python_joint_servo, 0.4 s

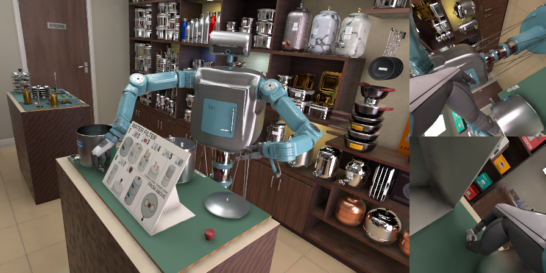R joints 91 38 -125 70 -133 40 -100, 623 -353 43, 4 -13 -99, 97 -24 7, 12, tips 15 22 124, 17 54 125, 6 45 62. L joints 43 51 -36 80 -48 108 11, 392 239 195, 14 -92 -37, 99 14 3, 71, tips 16 12 123, 15 -105 124, 6 -44 74. Torso joints 381. Base. Camera 1392 563 632, -84 -42 -34, -47 88 7
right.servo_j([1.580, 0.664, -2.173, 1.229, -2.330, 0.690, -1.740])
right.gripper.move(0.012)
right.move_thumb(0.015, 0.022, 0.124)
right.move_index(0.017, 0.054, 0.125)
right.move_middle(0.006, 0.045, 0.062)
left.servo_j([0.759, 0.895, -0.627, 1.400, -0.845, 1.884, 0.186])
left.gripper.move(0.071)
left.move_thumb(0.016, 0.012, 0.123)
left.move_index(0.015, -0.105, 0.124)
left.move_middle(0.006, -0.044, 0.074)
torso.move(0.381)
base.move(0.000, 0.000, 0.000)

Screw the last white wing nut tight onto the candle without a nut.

right.servo_j([1.723, 0.815, -2.171, 1.574, -2.388, 0.873, -1.679])
right.gripper.move(0.000)
right.move_thumb(0.017, 0.039, 0.121)
right.move_index(0.019, 0.041, 0.120)
right.move_middle(0.007, 0.045, 0.062)
left.servo_j([0.759, 0.895, -0.627, 1.399, -0.845, 1.884, 0.185])
left.move_thumb(0.015, 0.011, 0.123)
